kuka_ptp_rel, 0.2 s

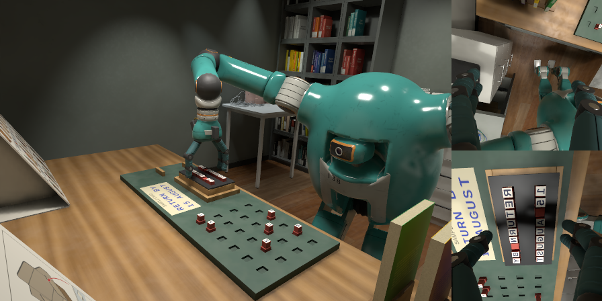R joints 143 103 -116 128 -79 78 60, 399 -332 73, 0 -1 -100, -98 20 0, 100, tips 0 -59 146, 12 58 146, -12 58 147. L joints 150 97 -72 118 -46 115 -26, 329 277 322, 0 -1 -100, -1 -100 1, 126, tips 0 75 145, 12 -74 147, -12 -74 147. Torso joints 366. Base. Camera 1002 219 376, -75 -60 -29, -63 77 4

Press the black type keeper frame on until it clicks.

R: GRIP(101.4)
